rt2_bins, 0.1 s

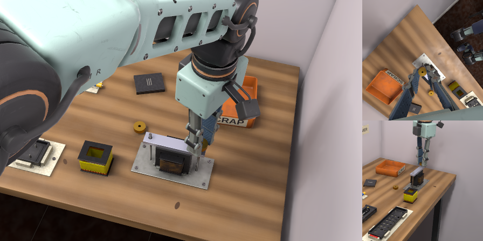R 544 -174 108, 0 0 -100, -96 27 0, 22. Camera 118 -292 727, 57 21 -79, 41 -91 6

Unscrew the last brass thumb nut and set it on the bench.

0 128 128 128 128 128 128 222
